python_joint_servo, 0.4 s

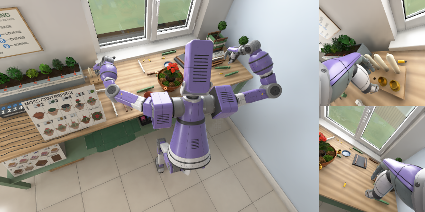R joints 41 100 24 112 102 -83 18, 423 -371 1156, 1 0 -100, 99 14 1, 22, tips 15 21 124, 15 73 125, 6 43 74, -10 40 66. L joints 99 59 -61 60 43 -74 61, 604 569 896, 0 0 -100, -51 -86 0, 41, tips 15 -19 125, 24 -74 126, 6 -75 125, -10 -40 66. Torso joints 375. Base. Camera -399 343 1947, 51 -16 -84, -16 -98 9
right.servo_j([0.720, 1.738, 0.424, 1.951, 1.772, -1.443, 0.320])
right.gripper.move(0.022)
right.move_thumb(0.015, 0.021, 0.124)
right.move_index(0.015, 0.073, 0.125)
right.move_middle(0.006, 0.043, 0.074)
right.move_ring(-0.010, 0.040, 0.066)
left.servo_j([1.722, 1.025, -1.060, 1.039, 0.757, -1.284, 1.062])
left.gripper.move(0.041)
left.move_thumb(0.015, -0.019, 0.125)
left.move_index(0.024, -0.074, 0.126)
left.move_middle(0.006, -0.075, 0.125)
left.move_ring(-0.010, -0.040, 0.066)
torso.move(0.375)
base.move(0.000, 0.000, 0.000)

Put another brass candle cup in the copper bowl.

right.servo_j([0.723, 1.736, 0.425, 1.952, 1.772, -1.446, 0.320])
right.move_index(0.015, 0.072, 0.125)
right.move_middle(0.006, 0.044, 0.074)
right.move_ring(-0.010, 0.040, 0.065)
left.servo_j([1.656, 0.955, -1.062, 0.939, 0.725, -1.185, 1.088])
left.move_thumb(0.015, -0.018, 0.125)
